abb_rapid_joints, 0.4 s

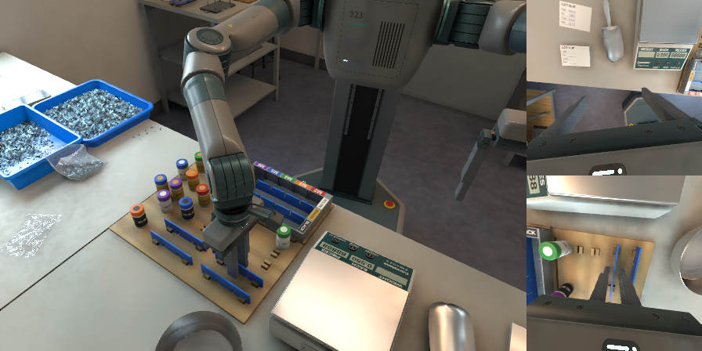R joints 91 15 -106 55 -81 77 -37, 774 -136 32, 0 0 -100, 97 -25 0, 22. L joints 106 49 -93 98 -78 97 -130, 608 310 237, 0 0 -100, 0 -100 0, 128. Torso joints 597. Base. Camera 1166 76 689, -69 -27 -67, -36 93 0
T_ROB_R: MoveAbsJ [90.8,14.8,-106.0,55.0,-80.5,77.4,-36.5], vmax, fine, tool0;
T_ROB_R: g_MoveTo 22.2;
T_ROB_L: MoveAbsJ [106.2,49.2,-93.1,98.4,-78.2,97.4,-130.4], vmax, fine, tool0;
T_ROB_L: g_MoveTo 128.0;
Set_torso [597.5];
Set_base [0.0,0.0,0.0];

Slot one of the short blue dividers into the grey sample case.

T_ROB_R: MoveAbsJ [90.6,14.6,-105.9,54.7,-80.5,77.4,-37.2], vmax, fine, tool0;
T_ROB_R: g_MoveTo 0.2;
Set_base [-0.1,0.1,0.0];
